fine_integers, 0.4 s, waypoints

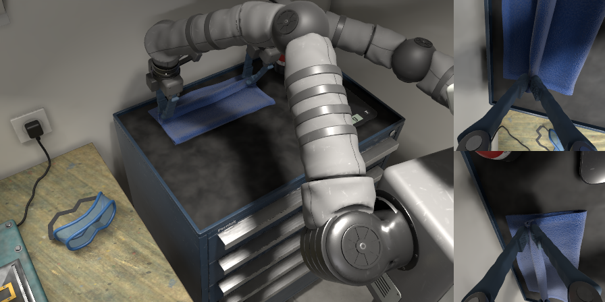R 706 101 45, 27 13 -95, -94 -20 -29, 5. L 647 371 47, 17 4 -98, -96 -20 -18, 4. Camera -208 544 847, 62 -26 -74, -36 -93 2
70572,10072,4535,-22301,17913,-1840,539,64663,37054,4657,-23217,18962,-1649,358

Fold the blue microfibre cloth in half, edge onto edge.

71207,10206,4704,-22252,17873,-1925,4543,65000,37219,4757,-23209,18960,-1652,4370
